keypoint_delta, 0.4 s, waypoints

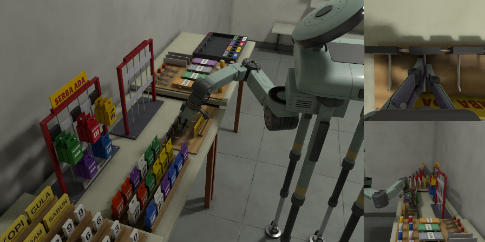R 3 931 1218, -32 94 12, 34 0 94, 3. Base. Camera 1729, 0 59 81, 100 0 0

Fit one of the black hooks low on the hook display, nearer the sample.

R490442503502499505499499496 B500500500
